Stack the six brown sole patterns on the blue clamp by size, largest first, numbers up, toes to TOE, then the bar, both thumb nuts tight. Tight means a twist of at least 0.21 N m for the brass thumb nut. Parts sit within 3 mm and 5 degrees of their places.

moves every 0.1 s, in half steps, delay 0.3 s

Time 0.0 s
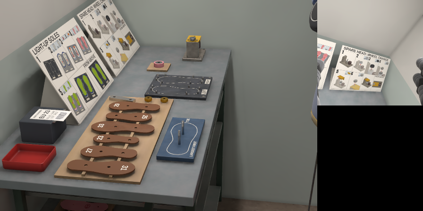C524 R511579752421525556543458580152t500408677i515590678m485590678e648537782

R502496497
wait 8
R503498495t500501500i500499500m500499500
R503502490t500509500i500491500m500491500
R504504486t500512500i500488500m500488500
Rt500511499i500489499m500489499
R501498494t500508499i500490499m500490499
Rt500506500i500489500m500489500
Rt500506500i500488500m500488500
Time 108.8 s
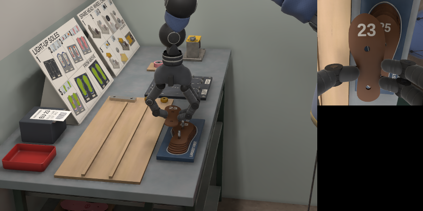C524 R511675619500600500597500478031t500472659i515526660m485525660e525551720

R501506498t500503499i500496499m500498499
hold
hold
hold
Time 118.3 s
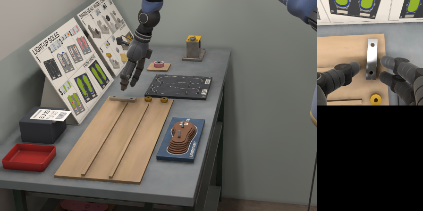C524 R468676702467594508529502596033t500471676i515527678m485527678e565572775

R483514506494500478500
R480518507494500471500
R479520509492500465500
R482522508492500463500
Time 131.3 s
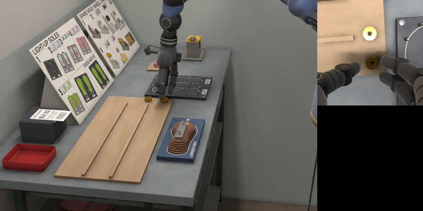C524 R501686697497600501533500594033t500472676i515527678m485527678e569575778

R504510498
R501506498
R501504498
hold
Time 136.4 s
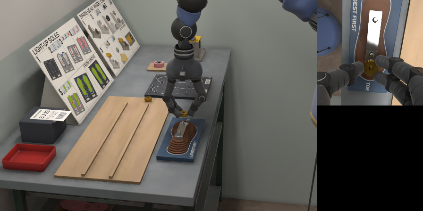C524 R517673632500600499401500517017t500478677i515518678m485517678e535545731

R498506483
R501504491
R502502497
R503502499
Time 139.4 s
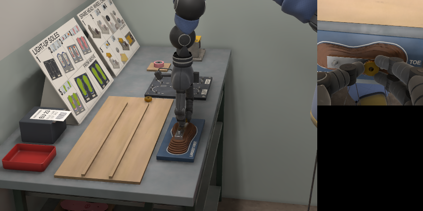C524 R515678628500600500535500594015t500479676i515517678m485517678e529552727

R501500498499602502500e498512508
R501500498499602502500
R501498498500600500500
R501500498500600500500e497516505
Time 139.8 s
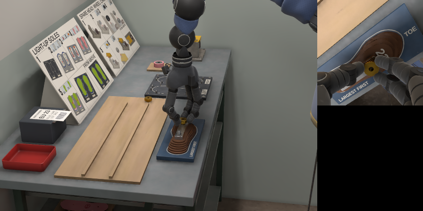C524 R515678628500600500588500547015t500479676i515517678m485517678e528554728

R501500498500600500500
R501498498499600502500e500510507
R501500498499600502500
R501498498500600500500e499512509
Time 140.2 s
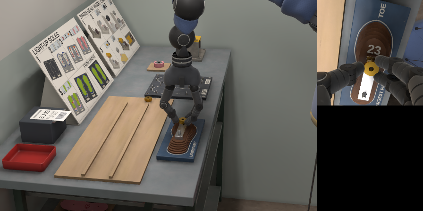C524 R515678628500600500599500486015t500479676i515517678m485517678e528556729

R501498498498600499500
R503500499500600500500e499512509
R503500499499602502500
R502498497499602502500e500510504
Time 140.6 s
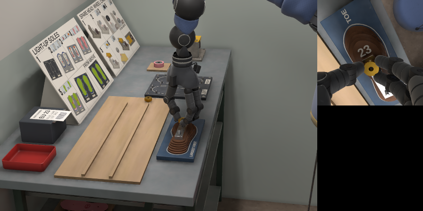C524 R515678628500600500558500419015t500479677i515517678m485517678e528558730

R501498498500600500500
R504498498500600500500e498510503
R504500498500600500500
R502498497500600500500e499510509
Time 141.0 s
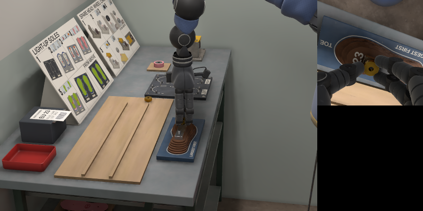C524 R515678629500600500498500400015t500479677i515517678m485517678e527559731

R502498497500596500500e502498504
R502498497499586502500e509474496
R502498497499568502500
R503498499500538500500e505492499
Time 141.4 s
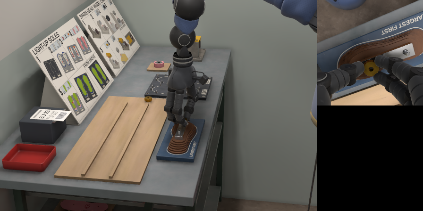C524 R516678629501600500427500432015t500479677i515517678m485517678e527560731

R501500498500514500500
R501498498
hold
Rt500505498i500497499m500498499
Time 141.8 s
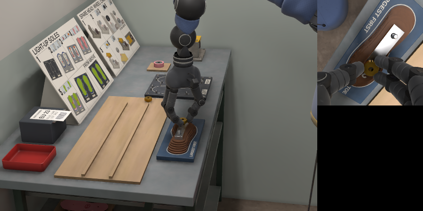C524 R516678628500600500406500466015t500479677i515517678m485517678e528556729

R503498499500498500500t500501500i500499500m500499500
R505498499500494500500t500499500i500501500m500501500
R504498500500482500500t500498500i500502500m500503500
R504498500500464500500t500496500i500503500m500504500
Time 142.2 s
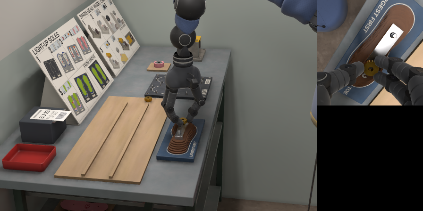C524 R516678628500600500406500466015t500479677i515517678m485517678e528556730

R503496499502436501500t500495500i500505500m500506500e502496504
R500494500502414501500t500498500i500506500m500506500
R500494500502406501500i500505500e503494502
R500498500501404498500i500502500m500502500
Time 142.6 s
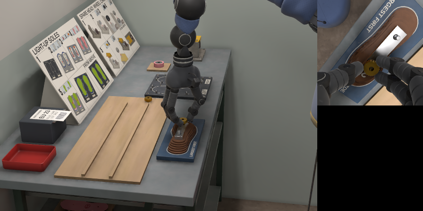C524 R516678629500600499414500449023t500475677i515521678m485520678e529556730

R501498498501402498500e503494499
R499498497500402500500
R499496497500404500500e504494500
R499496497500404500500
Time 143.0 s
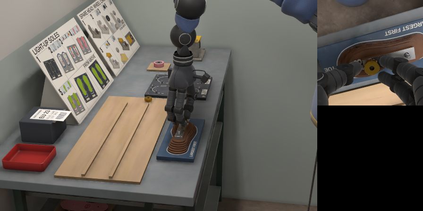C524 R516678629500600500465500406029t500474677i515525678m485525678e529554729

R499496497502404501500e501494498
R499498497502402501500e501492498
R499498497500400500500
R500498496500398500500e503496499
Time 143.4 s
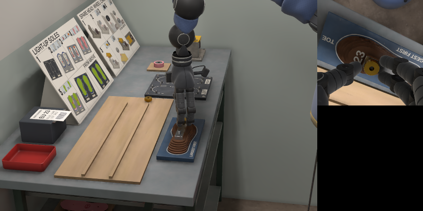C524 R515678629501600500526500403029t500474677i515525678m485525678e529553729

R500498496500398500500
R501498494500400500500e502492497
R503498495500400500500
R503496495502398501500e501492498
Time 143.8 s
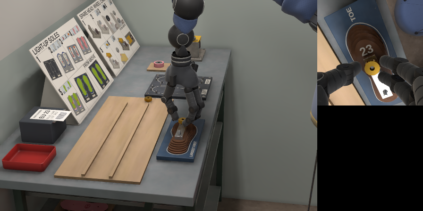C524 R515678629500600500583500444029t500474677i515525678m485525678e530551728

R505496496502398501500e503490499
R503496495500400500500
R505498496500400500500e503494502
R505498496500400500500
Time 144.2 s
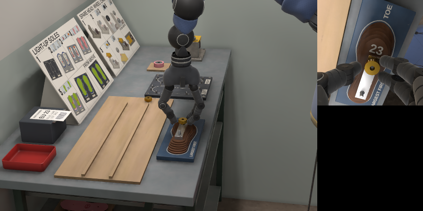C524 R515678628500600500599500514029t500474677i515525678m485525678e530549726

R505498496500398500500e504492500
R505498499500398500500
R505496499500400500500e504492500
R505496499500400500500
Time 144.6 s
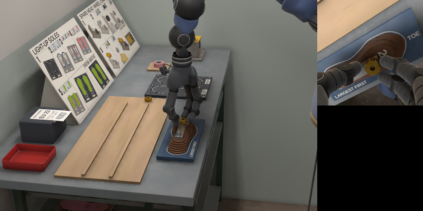C524 R515678627500600500565500576029t500474677i515525678m485525678e530547725

R505498499500398500500e504494500
R506500501500398500500
R504498500500400500500e505494503
R504496500500400500500
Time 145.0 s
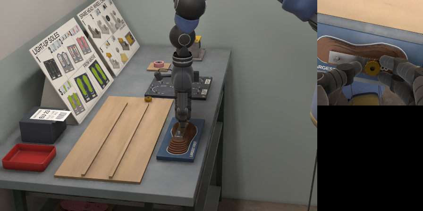C524 R516678627500600500488500599029t500474677i515525678m485525678e531544724

R504498500502398501500e503492502
R503500502502402501500
R502500501500416500500e503496502
R502500501500436500500
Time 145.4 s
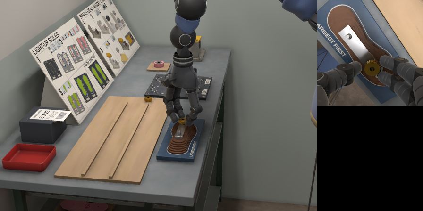C524 R516678628500600500425500566029t500474677i515525678m485525678e532542723

R503498499500464500500
hold
hold
R503498499500504500500t500502500i500498500m500499500
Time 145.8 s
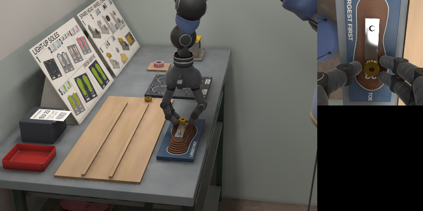C524 R516678628500600500402500520029t500474677i515525678m485525678e533541723

R503498499500508500500t500506500i500495500m500496500
R504496498500526500500
R502496497500548500500t500506500i500495500m500496500
R500498496500572500500t500503500i500495500m500496500e497508501
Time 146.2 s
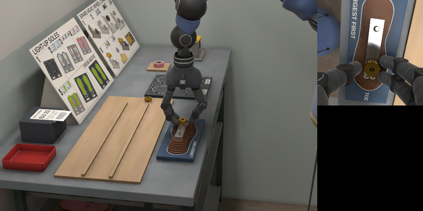C524 R516678628500600500401500516027t500475677i515524678m485525678e533541723

R500498496500588500500t500502499i500499500m500499500
R500498496500596500500t500506498i500497499m500497499
R501498498500598500500t500511495i500494497m500493497e496514507
R501498498500598500500t500513495i500492497m500491497
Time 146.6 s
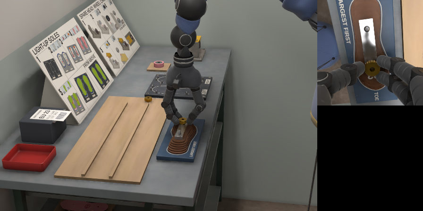C524 R516678628500600500411501545018t500480677i515520678m485521678e532542723

R502496497502598501500
R501496498500598500500t500513495i500492497m500492497e497512505
R501496498500598500500
R501496498499598502500
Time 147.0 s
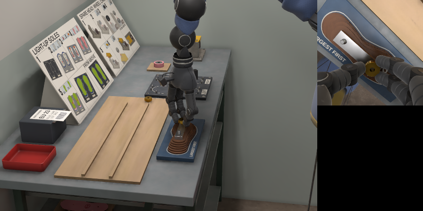C524 R516678627501600500461501592015t500482676i515518678m485520677e531544724

R501496498500598500500e498512508
R501496498500598500500
R501496498500598500500
R503496499500598500500e499514506
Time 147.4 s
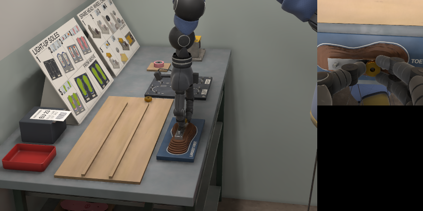C524 R515678627500600500530500595014t500482676i515518678m485520677e530546725

R503496499500600500500
R503496499500598500500e500510504
R503496499500598500500
R503496499500598500500
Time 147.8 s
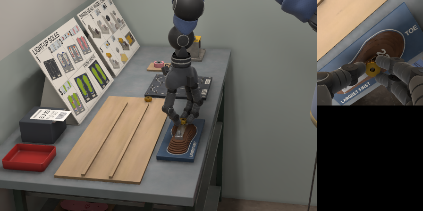C524 R515678628500600500585500552014t500482676i515518677m485519677e530548726

R503496499499598502500e499514509
R503496499499598502500
R504496498500598500500e499510506
R504496498500598500500
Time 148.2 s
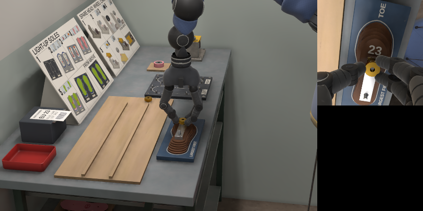C524 R515678629500600500597500475014t500482676i515518677m485519677e530551728

R504496498500598500500e499510506
R504496498500598500500
R504496498500598500500e499512509
R504496498499598502500
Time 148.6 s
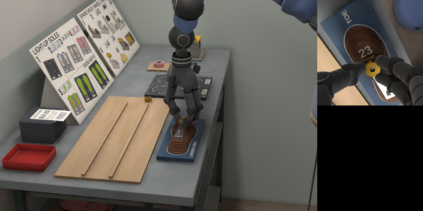C524 R515678629500600500557500418014t500482676i515518677m485519677e529553728

R502496497499598502500e500510507
R503496495500598500500
R503496495500598500500
R502496497499600502500e499512509
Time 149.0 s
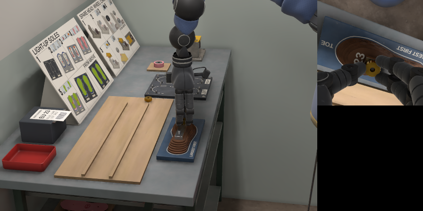C524 R516679629500600500499500400014t500482676i515518677m485519677e529554729

R502496497499596502500
R502496497499586502500e501508505
R502496497500572500500
R501496498500542500500
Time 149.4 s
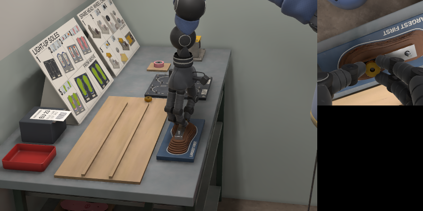C524 R516679629500600500434500425014t500482676i515518677m485519677e528556729

R499496497
hold
hold
Rt500509497i500494499m500494499
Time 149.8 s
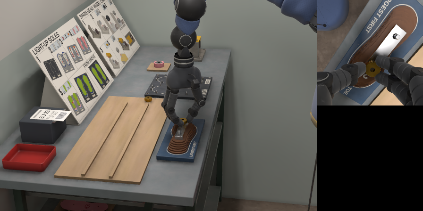C524 R516679628501600500406501466014t500482676i515518677m485519677e528557730

R500494500500496500500t500503499i500498499m500498499
R500494500500484500500t500499500i500501500m500501500
R500494500499468502500t500498500i500502500m500502500
R500494500501442503500t500497500i500503500m500504500e505492503
R500494500502418501500t500497500i500504500m500504500
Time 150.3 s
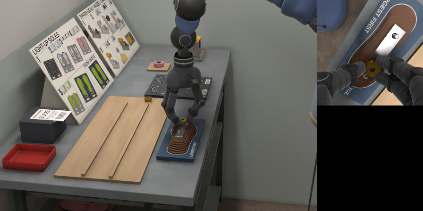C524 R516678628501600500406501466015t500481677i515519678m485520677e528557730

R501494498502404501500t500497499m500502499e503492502
R500496500500402500500i500501500m500499500
R500498500500404500500t500498500m500500501e505494503
R498498499501404498500t500498500i500501500
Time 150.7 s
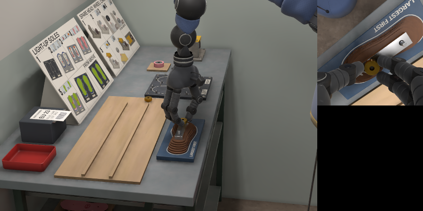C524 R516678629500600500432500427024t500477677i515523678m485524677e529555730

R499496497502402501500m500501500
R499496497502402501500t500499500m500501500e502496501
R499498497500404500500
R499498495500402500500e504492498
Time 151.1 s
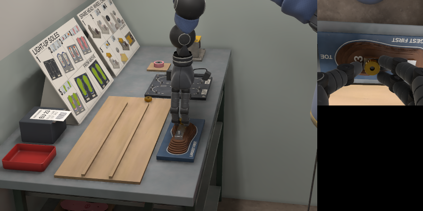C524 R515678629500600500496500400027t500475676i515524678m485524678e529554729

R500498496500400500500
R500496496502400501500e502492497
R500496496502400501500
R501498494500398500500e502492497
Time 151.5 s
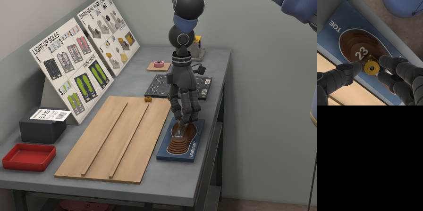C524 R515678629500600500562500422028t500474676i515524678m485524678e530552728

R503498495500398500500
R502496497500400500500
R504496498500400500500e503494499
R505498496500400500500
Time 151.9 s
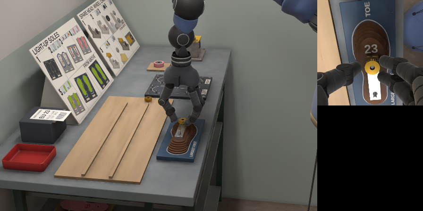C524 R515678628500600500599500483028t500474676i515524678m485524678e530550727

R505498496502398501500e502490497
R505498496502398501500
R505496496500400500500e504492500
R505498499500400500500
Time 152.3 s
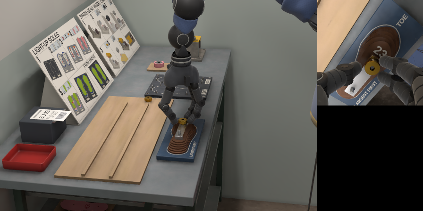C524 R515678628500600500589500545028t500474676i515524678m485524678e530548726

R505498499500398500500e504492500
R505498499500398500500
R505496499500400500500e506492501
R505498499500400500500
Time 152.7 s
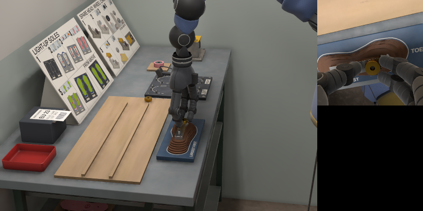C524 R515678627500600500528500596028t500474676i515524678m485524678e531545724

R504496500500398500500
R504498500500398500500e505494503
R503498502502400501500
R504498500502402501500
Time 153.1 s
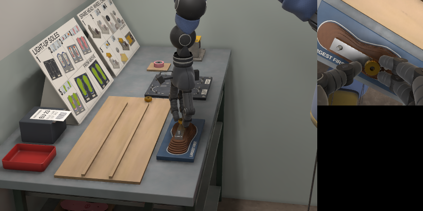C524 R516678627500600500465500594028t500474676i515524678m485524678e531544724

R504500500500412500500e503498502
R503500502500428500500
R502498501500458500500
hold
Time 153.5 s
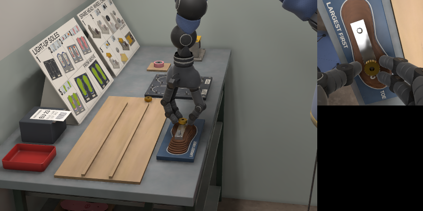C524 R516678628500600500408500539028t500474676i515525678m485524678e532542723

hold
hold
R504498498500502500500t500504500i500495500m500496500
R504498498500508500500
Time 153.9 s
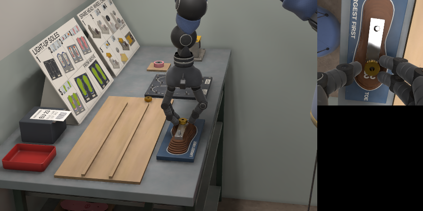C524 R516678628500600500401500514028t500474676i515525678m485524678e533541723

R502498497500526500500t500504500i500495500m500495500
R502498497500548500500t500504500i500495500m500501500e497506501
R502498497500572500500t500504500i500495500m500501500
R502498497500590500500t500504500i500501500
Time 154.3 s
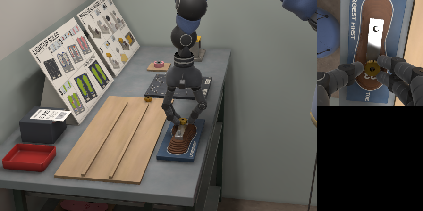C524 R516678628500600500403500522020t500478676i515520678m485522678e532542723

R501498498500596500500t500502499i500498499m500497499e496514507
R501498498500598500500t500506497i500493497m500493498
R501498498500598500500t500511495i500489496m500490497e497512505
R501498498500598500500m500491497
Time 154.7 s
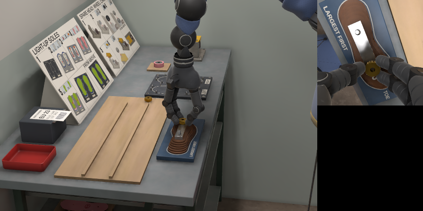C524 R516678627500600500432501573017t500481677i515519678m485522678e532543724

R501496498500598500500e497512505
R501496498500598500500
R502496497500598500500t500511496
R501496498500598500500e498512503
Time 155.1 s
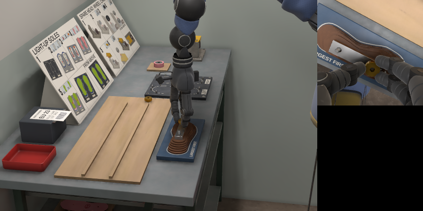C524 R515678627500600500496500600015t500481676i515518678m485520677e531545724

R501496498500598500500
R501496498502598501500
R501496498500598500500e498514508
R501496498499598502500
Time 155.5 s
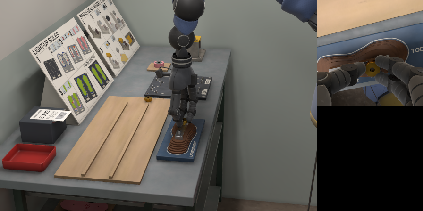C524 R515678628500600500555500584015t500481676i515517678m485519677e530547725

R503496499499598502500e499512509
R501496498500598500500
R502496497500598500500e498512508
R501496498500600500500
